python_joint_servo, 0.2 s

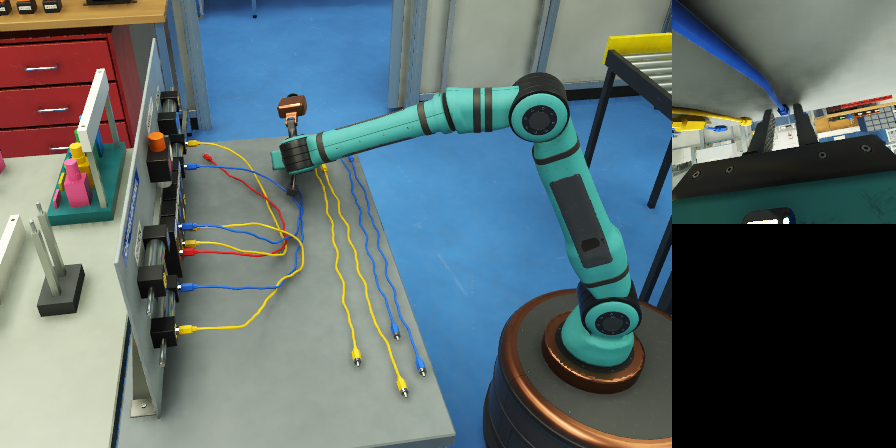R joints 4 23 90 -62 59 98, 915 -225 867, 27 -77 -57, 94 33 0, 27. Camera 617 1256 1803, 9 -79 -61, -99 -11 0
arm.servo_j([0.066, 0.393, 1.578, -1.082, 1.023, 1.708])
arm.gripper.move(0.027)

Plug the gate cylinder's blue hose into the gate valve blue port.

arm.servo_j([0.064, 0.396, 1.574, -1.080, 1.030, 1.710])
arm.gripper.move(0.000)
